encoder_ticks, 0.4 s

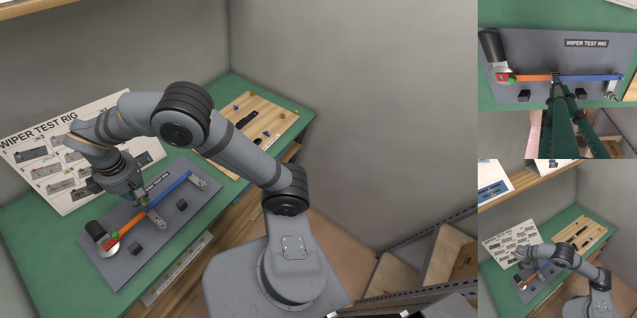R joints 18 -80 38 82 -20 71 -31, 407 327 107, 1 0 -100, 96 -28 1, 16. Torso joints 745. Camera 10 143 731, 57 -21 -79, -35 -94 0
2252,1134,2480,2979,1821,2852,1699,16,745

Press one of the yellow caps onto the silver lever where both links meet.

2254,1131,2491,2981,1827,2836,1706,0,745
